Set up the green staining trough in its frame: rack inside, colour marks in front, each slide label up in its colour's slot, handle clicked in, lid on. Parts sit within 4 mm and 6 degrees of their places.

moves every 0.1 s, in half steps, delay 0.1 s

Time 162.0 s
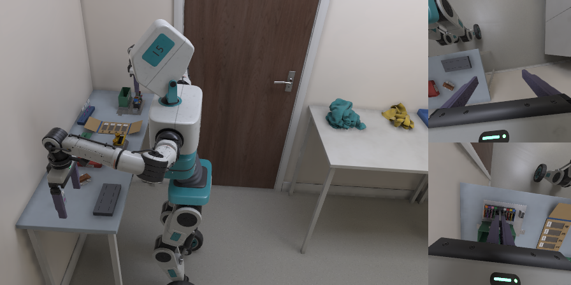C537 R400791754501600500499500400005e469726727 L395743469500600500498500400128e468690461

R499528502
hold
hold
R501520502
R501510502
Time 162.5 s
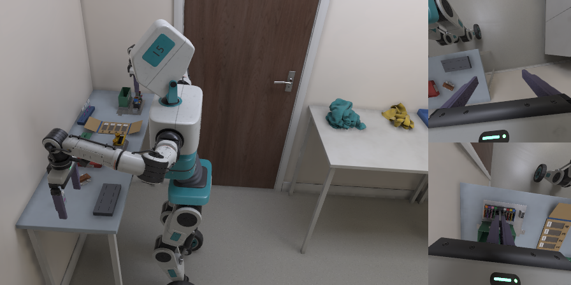C537 R400791754501600501499501400005e468726727 L395743469500600501498501400128e468690461

R501500502
R502490501
R500482500
R498478499
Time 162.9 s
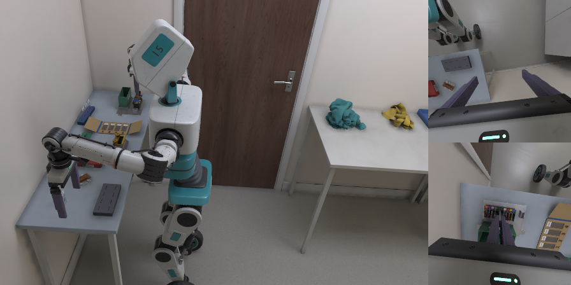C537 R400791754502600500499500400005e469726727 L395743469500600500498500400128e468690461

R498486499
hold
hold
hold
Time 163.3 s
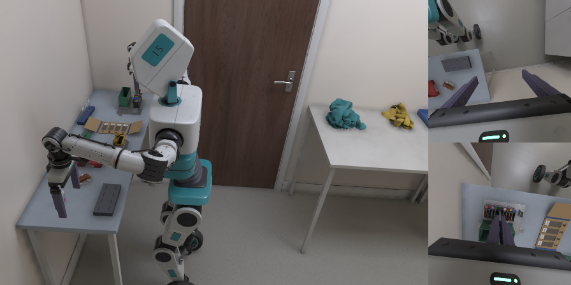C537 R400788754501600500499500400005e468726727 L395743469500600500498500400128e468690461

hold
R500496500
R500476500
R498452499
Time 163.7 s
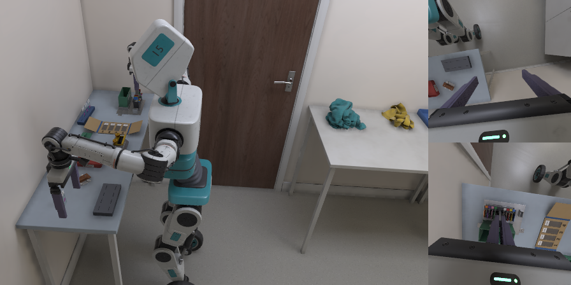C537 R400788754501600500499500400005e468726727 L395743469500600500498500400128e468690461

R492426500
R483406501
R469414499499500502500
R454436499
